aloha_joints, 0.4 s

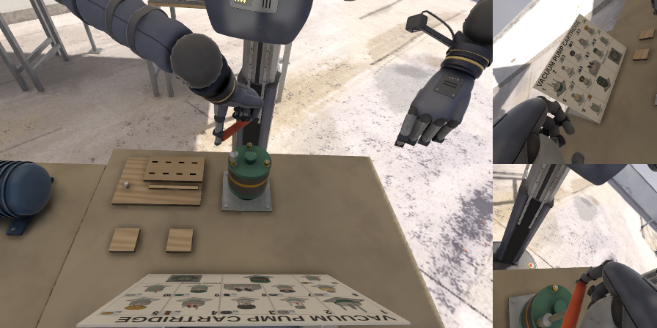R joints 90 13 -98 82 128 -80 -91, 427 37 1099, 1 1 -100, -90 44 -1, 60, tips 15 -4 125, 15 96 125, 6 45 63, -10 43 56, -22 42 51. L joints 39 102 -44 125 93 -44 3, 418 370 1150, 1 -1 -100, -91 42 -1, 15, tips 17 -26 106, 17 -68 108, 7 -44 74, -10 -40 66, -21 -39 59. Torso joints 838. Base. Camera 865 143 1490, -65 -11 -75, -23 97 6
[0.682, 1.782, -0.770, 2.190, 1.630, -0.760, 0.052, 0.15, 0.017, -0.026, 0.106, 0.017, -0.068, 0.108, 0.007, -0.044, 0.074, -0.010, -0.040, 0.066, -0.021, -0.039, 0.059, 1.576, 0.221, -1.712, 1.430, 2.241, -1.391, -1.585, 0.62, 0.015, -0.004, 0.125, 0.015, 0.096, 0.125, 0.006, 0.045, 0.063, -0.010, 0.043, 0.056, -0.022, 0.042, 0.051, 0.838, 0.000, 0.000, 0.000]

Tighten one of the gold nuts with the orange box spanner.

[0.682, 1.782, -0.770, 2.191, 1.630, -0.759, 0.052, 0.16, 0.017, -0.026, 0.107, 0.017, -0.068, 0.108, 0.007, -0.044, 0.074, -0.010, -0.040, 0.066, -0.021, -0.039, 0.059, 1.567, 0.221, -1.713, 1.427, 2.234, -1.387, -1.589, 0.47, 0.014, 0.007, 0.127, 0.015, 0.085, 0.127, 0.006, 0.045, 0.063, -0.010, 0.043, 0.056, -0.021, 0.041, 0.052, 0.838, 0.000, 0.000, 0.000]
